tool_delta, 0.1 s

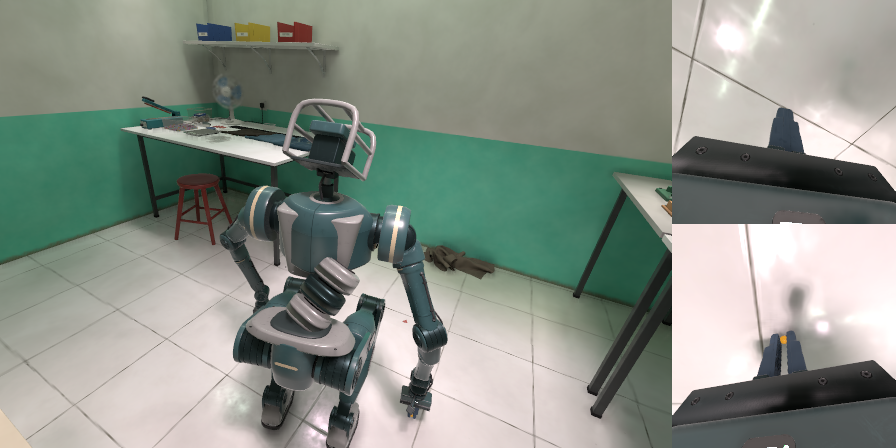R 361 1203 817, 1 100 1, -96 0 28, 9. L -285 1131 1171, 0 100 0, -19 0 -98, 0. Base. Camera 1233, 2 43 90, 100 -5 0

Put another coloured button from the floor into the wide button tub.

R500500500500500500499 B501501501
